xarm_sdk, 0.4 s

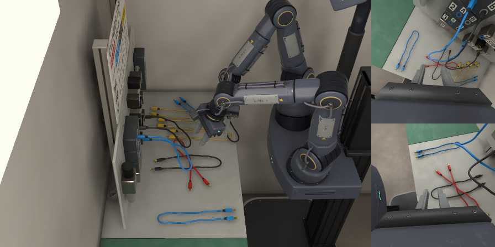R 382 -1 156, 14 61 -78, 98 -18 4, 23. L 480 167 315, 34 -8 -94, 38 -90 21, 40. Base. Camera 554 1254 1466, -2 -71 -71, -100 2 0
right.set_servo_cartesian([382.4, -0.8, 156.1, 176.9, -38.7, 81.6])
right.set_gripper_position(181)
left.set_servo_cartesian([480.1, 166.5, 314.8, 167.2, -15.7, 26.5])
left.set_gripper_position(306)
base.move(0.0, 0.0, 0.0)

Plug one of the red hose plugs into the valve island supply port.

right.set_servo_cartesian([349.1, 59.3, 102.3, 179.4, -41.6, 106.2])
left.set_servo_cartesian([439.2, 199.8, 277.2, 169.6, -5.3, 33.7])
